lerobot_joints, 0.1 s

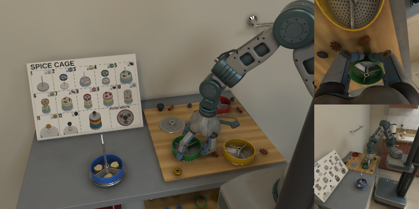R joints 50 -99 29 118 -2 28 -59, 402 155 37, 4 8 -100, -33 94 6, 91, tips 0 -23 158, 21 0 158, 0 87 157, -88 0 158. Torso joints 575. Base. Camera -318 449 744, 81 -16 -56, -20 -98 -1
{"j1.pos": 49.8, "j2.pos": -98.8, "j3.pos": 29.2, "j4.pos": 118.0, "j5.pos": -1.5, "j6.pos": 28.0, "j7.pos": -59.5, "grip.pos": 57, "thumb_x.pos": 0.0, "thumb_y.pos": -22.7, "thumb_z.pos": 157.9, "index_x.pos": 21.0, "index_y.pos": 0.0, "index_z.pos": 157.8, "middle_x.pos": 0.0, "middle_y.pos": 87.3, "middle_z.pos": 157.2, "ring_x.pos": -88.3, "ring_y.pos": 0.0, "ring_z.pos": 157.6, "t1.pos": 575.0, "forward.pos": 0.0, "left.pos": 0.0, "turn_left.pos": 0.0}

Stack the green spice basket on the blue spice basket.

{"j1.pos": 49.8, "j2.pos": -98.8, "j3.pos": 29.2, "j4.pos": 118.0, "j5.pos": -1.5, "j6.pos": 27.9, "j7.pos": -59.5, "grip.pos": 50, "thumb_x.pos": 0.0, "thumb_y.pos": -17.2, "thumb_z.pos": 154.9, "index_x.pos": 14.9, "index_y.pos": 0.0, "index_z.pos": 154.3, "middle_x.pos": 0.0, "middle_y.pos": 78.3, "middle_z.pos": 159.2, "ring_x.pos": -79.8, "ring_y.pos": 0.0, "ring_z.pos": 159.6, "t1.pos": 575.0, "forward.pos": 0.0, "left.pos": 0.0, "turn_left.pos": 0.0}
